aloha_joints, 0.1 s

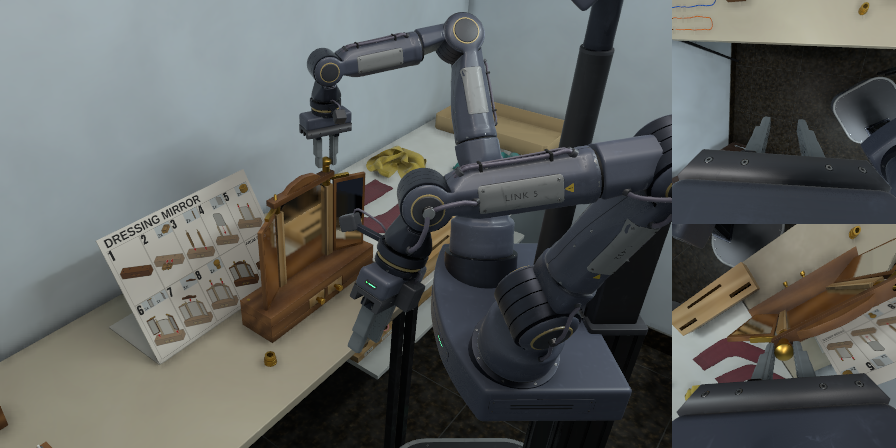R joints 64 19 73 97 -38 83 -100, 408 -321 336, 0 0 -100, 90 44 0, 26. L joints 12 -16 10 116 -26 61 -36, 347 321 376, 32 13 -94, -58 -76 -30, 38. Torso joints 578. Base. Camera 398 975 983, -1 -84 -54, -100 1 0
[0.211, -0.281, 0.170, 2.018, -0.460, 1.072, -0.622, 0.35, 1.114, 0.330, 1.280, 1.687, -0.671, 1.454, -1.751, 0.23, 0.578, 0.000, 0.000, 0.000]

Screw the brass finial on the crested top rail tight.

[0.211, -0.281, 0.170, 2.019, -0.460, 1.071, -0.622, 0.35, 1.045, 0.278, 1.159, 1.684, -0.613, 1.420, -1.304, 0.18, 0.579, 0.000, 0.000, 0.000]
